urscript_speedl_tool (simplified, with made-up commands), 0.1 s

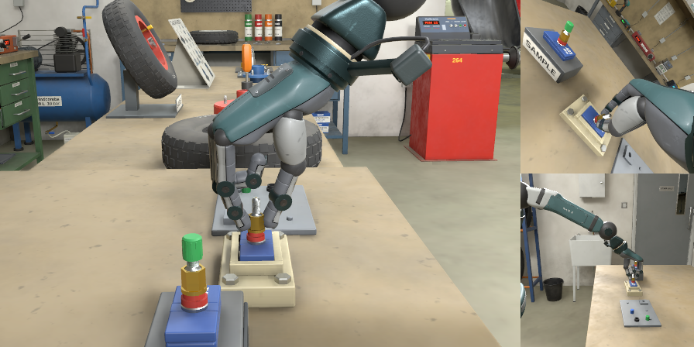R -6 178 508, -2 100 6, -99 -1 -16, 1, tips 14 34 124, 16 57 125, 7 44 70. Camera 240, 0 26 96, 100 1 0

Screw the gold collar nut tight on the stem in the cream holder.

speedl(in_tool([-0.005, -0.003, -0.001, -0.20, 1.10, 1.48]), a=5)
rq_move(255)
set_thumb([0.009, 0.013, 0.001])
set_index([0.000, 0.000, 0.000])
set_middle([0.000, 0.001, -0.016])
